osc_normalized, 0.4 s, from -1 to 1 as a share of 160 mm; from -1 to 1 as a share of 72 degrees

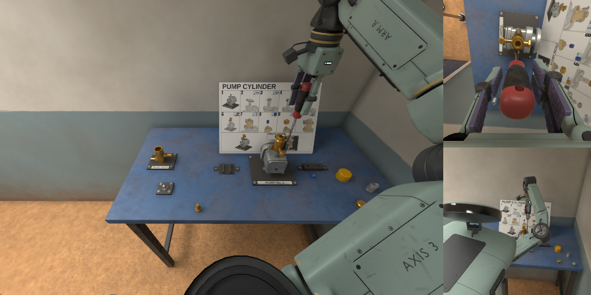R 711 -67 301, 1 0 -100, 92 38 1, 46. Base. Camera 235 24 533, 70 21 -69, 29 -96 0

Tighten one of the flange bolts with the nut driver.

[0.001, 0.002, -0.001, 0.001, 0.000, 0.704, 0.23, 0.000, 0.000, 0.000]
